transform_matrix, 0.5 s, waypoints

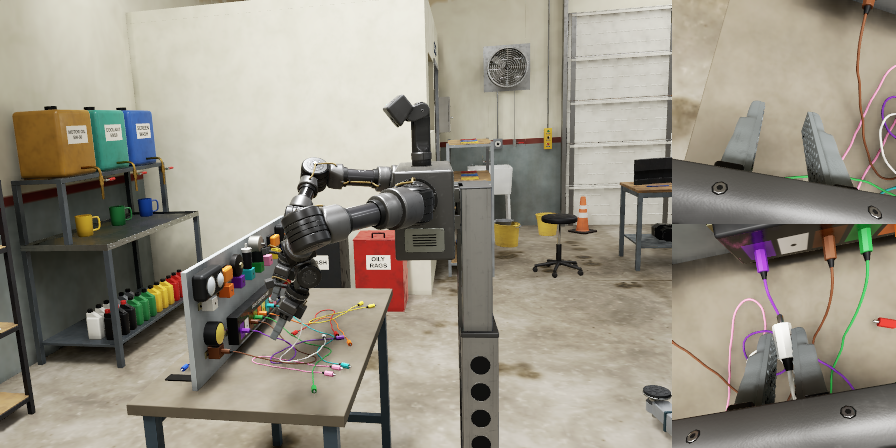R 558 23 1004, 39 0 -92, 0 -100 0, 14. L 478 320 984, 50 0 -87, 0 -100 0, 33. Base. Camera 23 1906 1584, 16 -97 -17, -99 -15 -5
right matrix: 0.922 0.004 0.386 0.558 0.005 -1.000 -0.001 0.023 0.386 0.003 -0.922 1.004; gripper: 0.014
left matrix: 0.867 0.001 0.499 0.478 0.001 -1.000 0.000 0.320 0.499 0.001 -0.867 0.984; gripper: 0.033
base: 0.000 0.000 0.000

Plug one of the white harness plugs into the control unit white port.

right matrix: 0.828 -0.047 0.558 0.600 -0.038 -0.999 -0.028 0.001 0.559 0.002 -0.829 0.903; gripper: 0.008
left matrix: 0.867 0.001 0.499 0.478 0.001 -1.000 0.000 0.320 0.499 0.000 -0.867 0.984
